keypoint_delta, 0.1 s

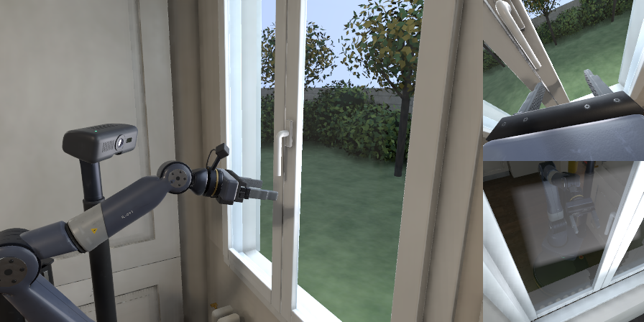R 54 251 793, 91 24 33, 34 3 -94, 81. Camera 1625, 0 22 98, 100 1 0

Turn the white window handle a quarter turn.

R485488514489467518506464525
